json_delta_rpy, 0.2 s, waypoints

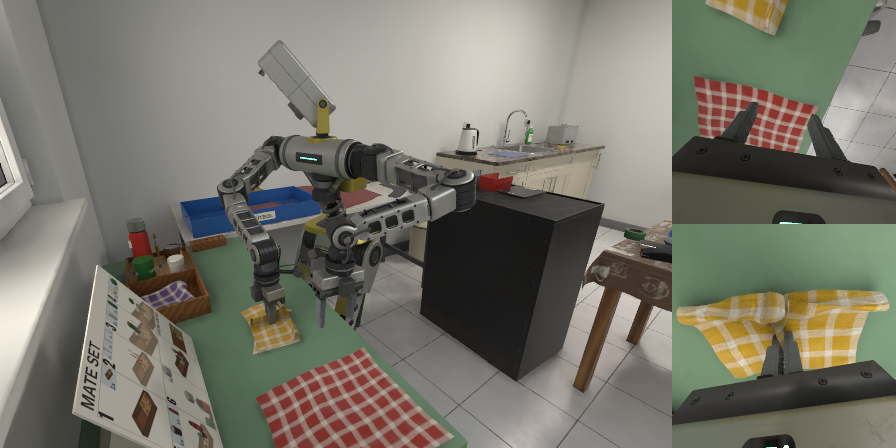R 413 117 17, 0 0 -100, 30 95 0, 4. L 401 342 118, 8 -3 -100, -94 34 -9, 70. Base. Camera 902 746 592, -73 -58 -35, -62 78 -1

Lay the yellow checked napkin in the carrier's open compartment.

{"right": {"position": {"x": 1.0, "y": -1.0, "z": 40.0}, "rotation": {"roll": -0.2, "pitch": -0.3, "yaw": 0.0}, "grip": 0.06}, "left": {"position": {"x": -0.1, "y": -0.1, "z": 0.3}, "rotation": {"roll": -0.4, "pitch": -0.8, "yaw": 0.0}}, "base": {"forward": -0.4, "left": 0.0, "turn_left": 0.0}}
